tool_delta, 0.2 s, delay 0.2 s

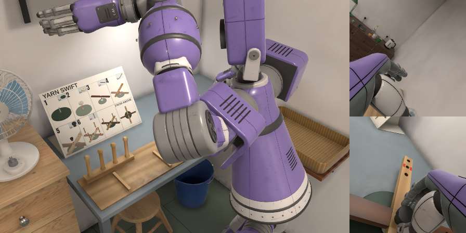R 254 917 1536, 1 100 -1, -96 1 26, 29, tips 14 24 124, 24 68 126, 7 68 125, -10 40 66. L -236 230 737, -76 20 62, 62 -6 78, 96, tips 15 12 123, 21 -106 124, 4 -106 125, -13 -107 122. Base. Camera 1014, 0 57 82, 100 0 0

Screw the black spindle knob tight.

R500500500499500603481t504532488i497483495m499485494r500500497 L500500499 B500500500
